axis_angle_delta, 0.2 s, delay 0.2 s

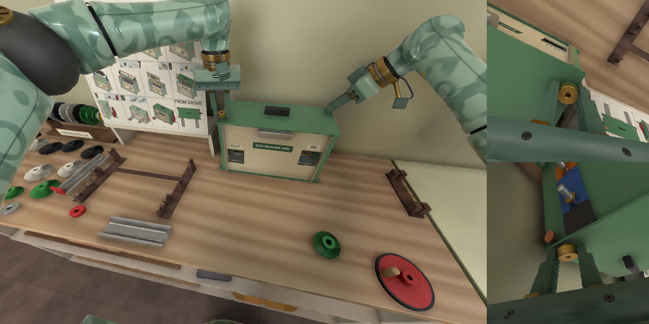R 713 -159 223, 26 53 -81, -90 44 1, 25. L 618 161 221, 0 0 -100, -24 97 0, 24. Base. Head 11 45. Camera 199 16 455, 69 13 -71, 19 -98 0

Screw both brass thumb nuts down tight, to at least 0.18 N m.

right position: -0.1 0.1 -0.1; rotation: -0.01 0.00 -1.00 48.3; gripper: 1.5
left position: 0.0 -0.1 -0.1; rotation: -0.01 0.00 -1.00 48.1; gripper: 1.8
base: 0.0 0.0 0.0
